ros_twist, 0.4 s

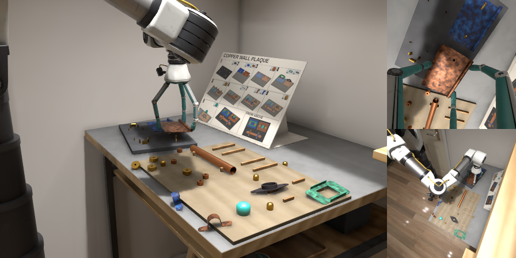R 546 -84 59, 0 0 -100, 89 -46 0, 103, tips 0 -64 199, 44 33 199, -44 33 200. Base. Camera -273 -927 406, 69 66 -29, 69 -73 -1

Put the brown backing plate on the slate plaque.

twist: {linear: {x: -0.001, y: 0.002, z: -0.010}, angular: {x: 0.00, y: 0.00, z: 0.00}}
gripper: {position: 0.088}
thumb: {thumb_x: 0.000, thumb_y: 0.000, thumb_z: 0.000}
index: {index_x: 0.000, index_y: 0.000, index_z: 0.000}
middle: {middle_x: 0.000, middle_y: 0.000, middle_z: 0.000}
cmd_vel: {linear: {x: 0.000, y: 0.000}, angular: {z: 0.000}}
